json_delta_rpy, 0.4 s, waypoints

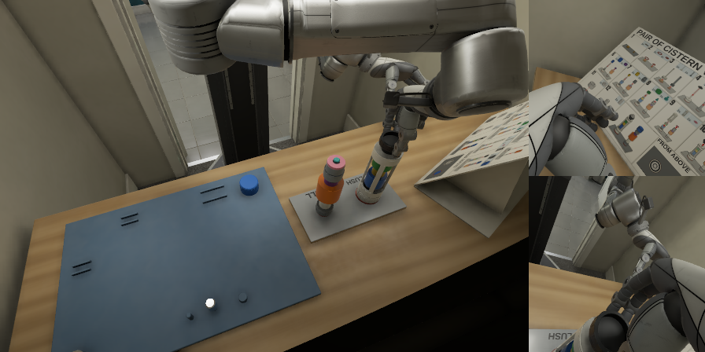R 555 168 207, 0 -1 -100, -87 48 -1, 41, tips 13 18 134, 26 76 135, 6 76 134, -11 44 64. L 399 362 133, 89 -6 -46, -7 -100 0, 104, tips 9 10 133, 25 -112 135, 6 -113 135, -11 -113 131. Base. Camera 845 -191 600, -59 17 -79, 33 94 -3

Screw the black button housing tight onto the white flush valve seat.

{"right": {"position": {"x": -0.6, "y": -0.8, "z": 0.1}, "rotation": {"roll": 0.4, "pitch": -0.4, "yaw": -43.3}, "grip": 0.27, "thumb": {"thumb_x": 0.0, "thumb_y": 10.8, "thumb_z": -1.2}, "index": {"index_x": -1.5, "index_y": -4.7, "index_z": -0.9}, "middle": {"middle_x": 0.0, "middle_y": -1.7, "middle_z": 0.1}, "ring": {"ring_x": 0.0, "ring_y": 1.8, "ring_z": -3.9}}, "left": {"position": {"x": 0.0, "y": -0.8, "z": 0.3}, "index": {"index_x": 0.1, "index_y": 0.0, "index_z": 0.0}, "middle": {"middle_x": 0.0, "middle_y": 0.1, "middle_z": 0.0}}, "base": {"forward": -0.1, "left": 0.0, "turn_left": 0.0}}
